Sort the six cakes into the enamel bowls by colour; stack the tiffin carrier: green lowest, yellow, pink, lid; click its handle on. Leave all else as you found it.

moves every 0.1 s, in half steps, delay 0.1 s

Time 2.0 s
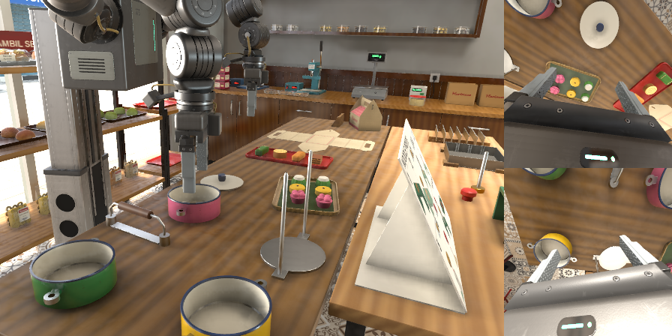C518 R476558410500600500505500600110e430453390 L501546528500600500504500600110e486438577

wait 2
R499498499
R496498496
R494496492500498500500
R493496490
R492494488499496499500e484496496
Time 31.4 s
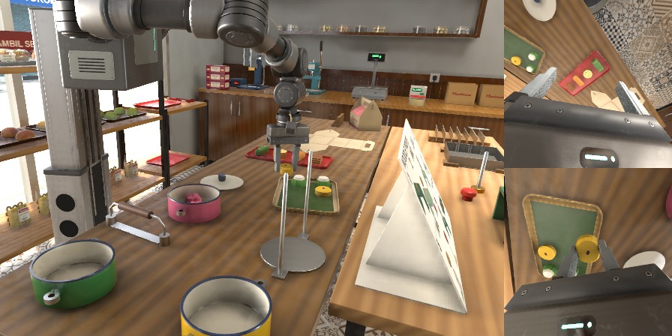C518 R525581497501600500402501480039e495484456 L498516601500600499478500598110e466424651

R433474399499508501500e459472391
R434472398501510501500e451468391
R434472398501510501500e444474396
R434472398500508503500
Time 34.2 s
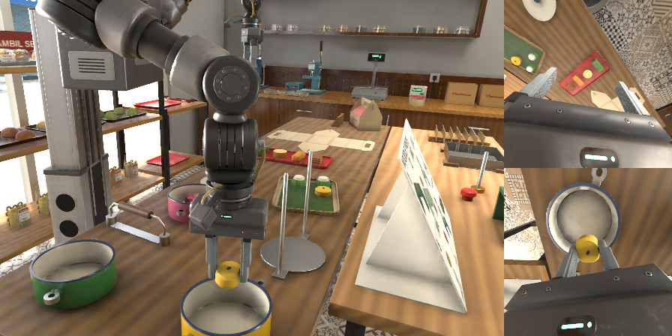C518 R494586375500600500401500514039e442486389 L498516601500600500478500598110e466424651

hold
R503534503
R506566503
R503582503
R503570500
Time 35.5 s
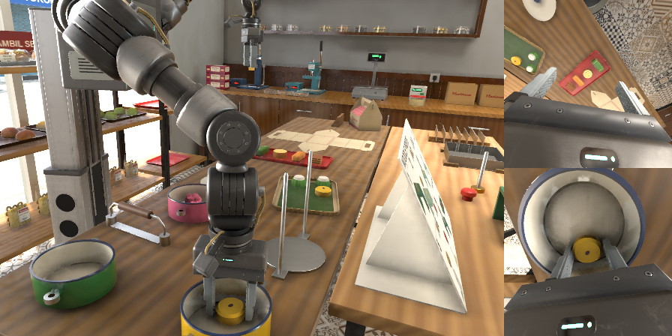C518 R495604376500600500401500514054e448496393 L498516601500600500478500598110e466424651

R500422500500502500509
R503390500
R499380501e468436481
R500376500e473434485
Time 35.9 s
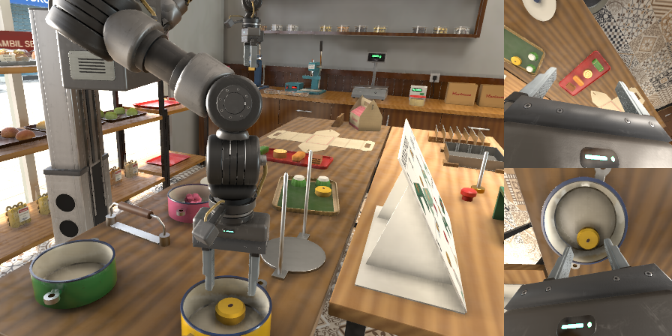C518 R495589376500600500401500515063e444490390 L498516601500600500478500598110e466424651

R499376499
R499378501
R502380507501498501500
R507394528500490500500
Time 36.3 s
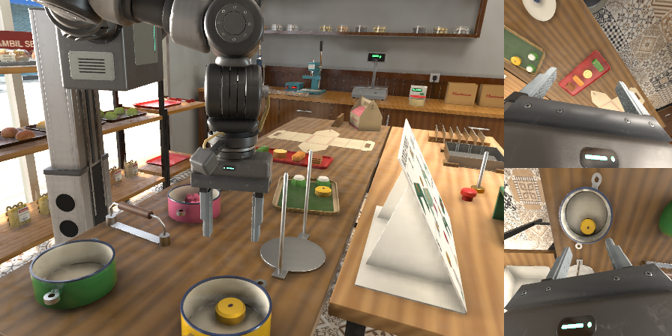C518 R495565376500600500401501515063e439478388 L498516601500600500478500598110e466424651

R512416555499482501500e502452507
R518442583496472502500e513454512
R525462605493466502500e526454519
R528482616493462502500e538462524
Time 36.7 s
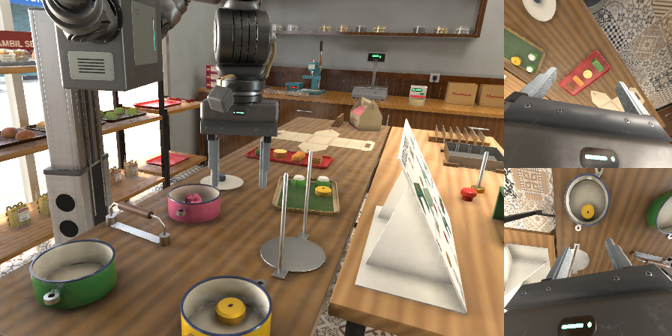C518 R497549387501600498400501501063e438469388 L497516601500600500478500598110e466424651

R528492619494460500500e545468528
R527498618496462499500
R530500621496460499500
R532500621496460499500
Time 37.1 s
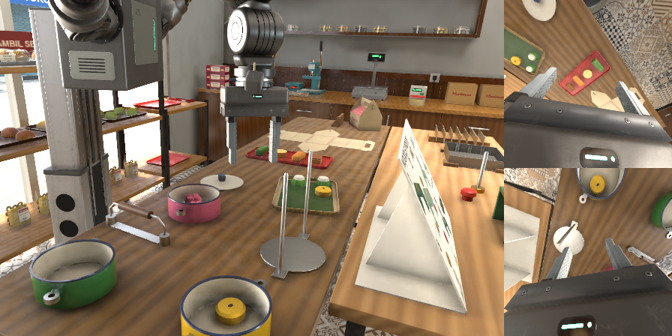C518 R503548410502600494403500475063e446463393 L498516601500600500478500598110e466424651

R537500619496460499500
R541500617494462497500e573476563
R546500614496462496500
R552498611496462496500
